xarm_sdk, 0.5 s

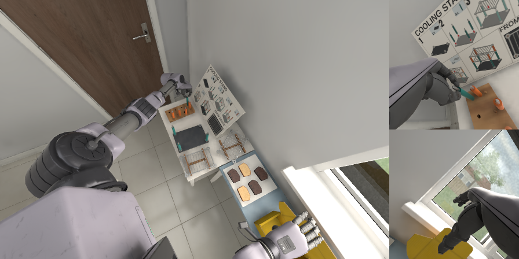R 427 -211 1128, 62 -24 -74, 75 -7 65, 96, tips 15 -12 123, 26 105 124, 5 106 125, -16 106 122, -40 102 103. L 522 618 913, 0 0 -100, -100 1 0, 3, tips 15 -33 125, 21 -59 126, 5 -43 74, -11 -40 66, -27 -38 59. Base. Head 55 65. Camera 195 50 1722, 24 35 -90, 82 -57 0
right.set_servo_cartesian([426.6, -211.0, 1128.2, 138.8, 7.9, 78.0])
right.set_gripper_position(850)
right.move_thumb(15.0, -12.1, 123.1)
right.move_index(25.9, 105.4, 124.4)
right.move_middle(5.0, 106.3, 125.3)
right.move_ring(-16.1, 106.2, 121.7)
right.move_little(-39.7, 102.0, 103.2)
left.set_servo_cartesian([521.6, 618.2, 913.5, 179.9, -0.2, -90.3])
left.set_gripper_position(23)
left.move_thumb(14.9, -33.5, 124.5)
left.move_index(21.5, -58.9, 126.1)
left.move_middle(5.0, -43.2, 73.7)
left.move_ring(-11.3, -40.3, 65.6)
left.move_little(-27.0, -37.6, 59.4)
base.move(0.0, 0.0, 0.0)
head.move(55.4, 64.6)

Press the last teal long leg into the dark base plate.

left.set_servo_cartesian([522.2, 619.1, 912.6, 179.9, -0.2, -90.3])
left.set_gripper_position(0)
left.move_thumb(15.7, -42.4, 122.0)
left.move_index(20.3, -48.9, 123.0)
left.move_middle(5.0, -43.2, 70.7)
left.move_ring(-11.3, -40.3, 62.6)
left.move_little(-27.0, -37.6, 57.4)
base.move(0.2, 0.0, 0.0)
head.move(55.2, 64.6)
